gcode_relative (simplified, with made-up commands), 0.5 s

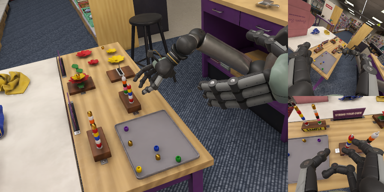R 719 -300 117, 76 26 -60, 35 -94 4, 30, tips 0 -25 145, 23 49 147, 0 23 147, -23 -22 98. L 475 172 433, 70 -70 -15, -61 -68 41, 126, tips 0 76 145, 23 -74 147, 0 -74 147, -23 -74 147. Base. Camera 571 630 668, 14 -84 -53, -99 -8 -12

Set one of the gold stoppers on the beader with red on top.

T1 G91 G1 X-1.7 Y106.7 Z-27.2 A0.4 B-0.6 C-1.9 S30.3
T2 G91 G1 X0.1 Y0.5 Z-0.1
